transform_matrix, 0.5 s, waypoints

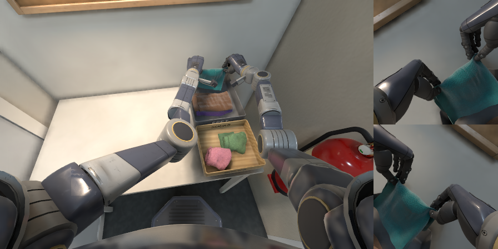R 792 -205 982, 61 29 -74, 67 31 67, 2, tips 16 31 124, 21 49 125, 5 49 126, -13 47 122, -27 49 109. L 782 -71 983, 65 -14 -75, -73 16 -67, 4, tips 11 -29 124, 19 -46 124, 4 -49 127, -13 -47 122, -28 -48 110. Base. Head 0 58. Camera 105 -1 1507, 53 0 -85, 0 -100 0
right matrix: -0.424 0.674 0.606 0.792 0.906 0.310 0.288 -0.205 0.006 0.671 -0.742 0.982; gripper: 0.002; thumb: 0.016 0.031 0.124; index: 0.021 0.049 0.125; middle: 0.005 0.049 0.126; ring: -0.013 0.047 0.122; little: -0.027 0.049 0.109
left matrix: -0.212 -0.729 0.651 0.782 -0.977 0.157 -0.142 -0.071 0.001 -0.666 -0.746 0.983; gripper: 0.004; thumb: 0.011 -0.029 0.124; index: 0.019 -0.046 0.124; middle: 0.004 -0.049 0.127; ring: -0.013 -0.047 0.122; little: -0.028 -0.048 0.110
base: 0.000 0.000 0.000
head: -0.001 1.012

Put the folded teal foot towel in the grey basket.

right matrix: -0.440 0.837 0.326 0.674 0.898 0.408 0.164 -0.221 0.004 0.365 -0.931 0.907; gripper: 0.000; thumb: 0.017 0.047 0.119; index: 0.020 0.038 0.121; middle: 0.004 0.042 0.123
left matrix: -0.235 -0.904 0.357 0.662 -0.972 0.217 -0.091 -0.086 0.005 -0.368 -0.930 0.910; gripper: 0.000; thumb: 0.017 -0.047 0.118; index: 0.019 -0.037 0.121; middle: 0.005 -0.041 0.123; ring: -0.012 -0.048 0.122
